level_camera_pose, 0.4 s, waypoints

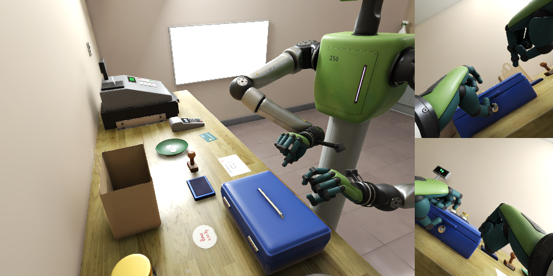R 215 412 580, -65 47 -60, -35 -88 -31, 0, tips 21 44 81, 18 46 124, 6 44 75, -10 41 66, -22 38 60. L 236 432 474, -93 36 -5, 36 93 2, 24, tips 16 -20 107, 16 -74 108, 6 -44 74, -10 -40 66, -22 -39 60. Camera 513, -2 48 88, 100 5 0
R554603395435547440465412469000t500500500i500500500m500500500r500500500l500500500 L559608368407536495536593502024t500500500i500500500m500500500r500500500l500500500

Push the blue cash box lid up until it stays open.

R553604395435546439466411469000t501501500i500502501 L559609368406535496535594501025m500500499l501500500
